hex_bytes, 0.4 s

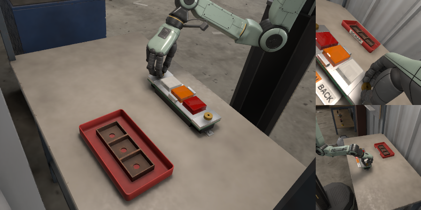R 66 530 806, 0 100 0, -64 0 -77, 17, tips 19 37 148, 30 72 149, 8 75 149, -13 49 74. Base. Camera 597, 7 65 75, 99 -10 0

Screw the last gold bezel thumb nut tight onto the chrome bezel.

80A8038027FD809E46FC780C81F7FF8008008008008008008008117D1800800800
